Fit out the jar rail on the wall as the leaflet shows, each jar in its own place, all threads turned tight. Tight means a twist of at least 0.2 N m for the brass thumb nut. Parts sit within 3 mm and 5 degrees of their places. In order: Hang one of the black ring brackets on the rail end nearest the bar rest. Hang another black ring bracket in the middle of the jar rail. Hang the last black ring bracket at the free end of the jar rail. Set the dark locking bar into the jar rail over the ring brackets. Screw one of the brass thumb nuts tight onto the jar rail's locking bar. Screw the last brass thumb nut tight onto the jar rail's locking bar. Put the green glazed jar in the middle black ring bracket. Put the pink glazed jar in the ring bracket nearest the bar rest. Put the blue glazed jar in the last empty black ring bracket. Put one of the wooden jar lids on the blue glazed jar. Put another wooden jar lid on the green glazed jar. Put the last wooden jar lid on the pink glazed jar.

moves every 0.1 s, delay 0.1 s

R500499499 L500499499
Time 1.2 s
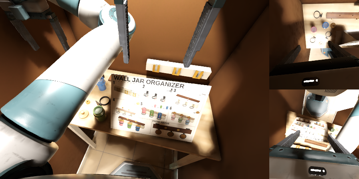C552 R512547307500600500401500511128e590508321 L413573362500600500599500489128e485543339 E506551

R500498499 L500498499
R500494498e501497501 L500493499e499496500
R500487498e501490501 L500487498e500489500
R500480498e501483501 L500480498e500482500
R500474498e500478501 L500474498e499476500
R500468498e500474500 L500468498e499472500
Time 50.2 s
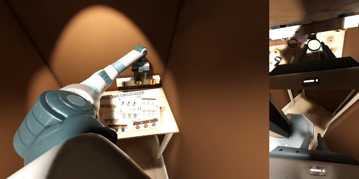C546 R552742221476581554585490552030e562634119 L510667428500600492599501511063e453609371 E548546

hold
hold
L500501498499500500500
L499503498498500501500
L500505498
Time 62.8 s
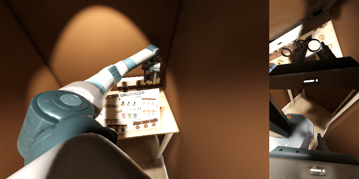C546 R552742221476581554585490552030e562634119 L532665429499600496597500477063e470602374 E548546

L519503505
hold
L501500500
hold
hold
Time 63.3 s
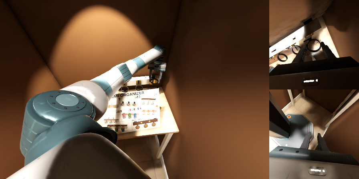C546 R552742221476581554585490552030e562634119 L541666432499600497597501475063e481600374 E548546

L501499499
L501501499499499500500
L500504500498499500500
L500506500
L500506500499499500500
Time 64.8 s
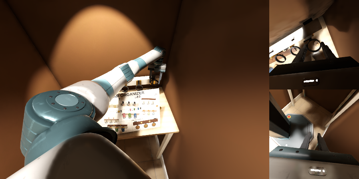C546 R552742221476581554585490552030e562634119 L541670432499600495597500477063e484600374 E548546

hold
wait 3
L499498498
hold
hold
hold
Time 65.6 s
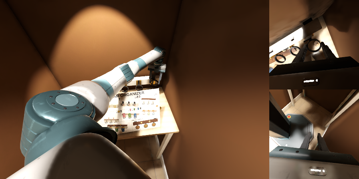C546 R552742221476581554585490552030e562634119 L541670432499600495597500477063e484600373 E548546

L499504499
L499510499
L499517499
L500520499
L500521499
L500519499
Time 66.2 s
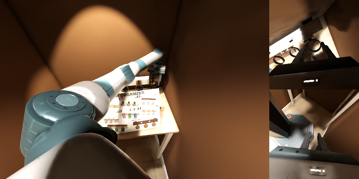C546 R552742221476581554585490552030e562634119 L541675432499600495597500477063e485601372 E548546

L499516499
L499513499
L499508499
hold
hold
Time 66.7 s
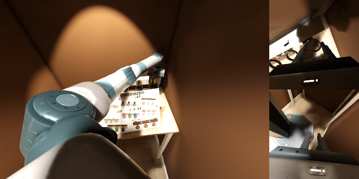C546 R552742221476581554585490552030e562634119 L541682432499600495597500477063e487603371 E548546

hold
hold
hold
L499500499
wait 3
L499500499500500500513
hold
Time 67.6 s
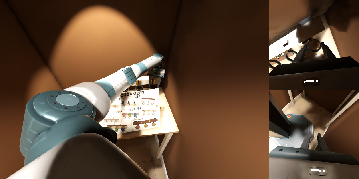C546 R552742222476581554585490552030e562634119 L541682432499600495597500477063e487603371 E548546

hold
hold
hold
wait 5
L500491499
L500484499
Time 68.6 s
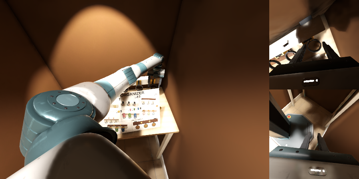C546 R552742221476581554585490552030e562634119 L541682432499600495597500477076e487603371 E548546

L500472500
L500466500
L499472500
L499483500
hold
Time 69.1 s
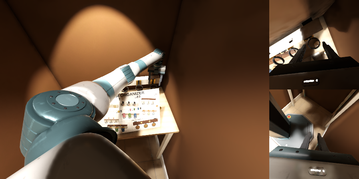C546 R552742221476581554585490552030e562634119 L541673433499600496597500477076e485601373 E548546

hold
hold
hold
hold
Le499493504
Le497487507
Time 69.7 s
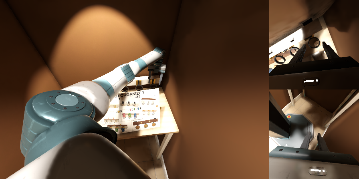C546 R552742221476581554585490552030e562634119 L541672433499600495597500477076e485600373 E548546

Le496484509
Le496483509
L499498499500500500500e497483508
Le498482508
Le498482507
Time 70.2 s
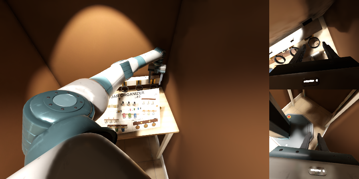C546 R552742221476581554585490552030e562634119 L541672433498600495597501477076e482595376 E548546

Le499482507
Le499483506
Le501482506
Le501482505
Le503482505
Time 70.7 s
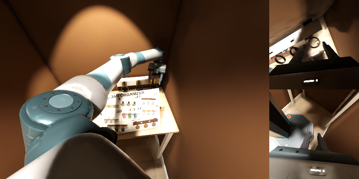C546 R552742221476581554585490552030e562634119 L541671433498600496597501477076e481588379 E548546

Le504484504
L499499499
hold
hold
hold
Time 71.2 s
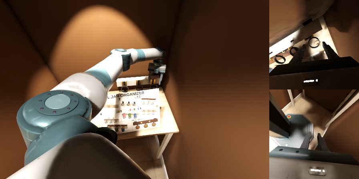C546 R552742221476581554585490552030e562634119 L541672433498600495597501477076e481582380 E548546

hold
L485497493
L469496487
L450496480e435492508
L438496476500501500497
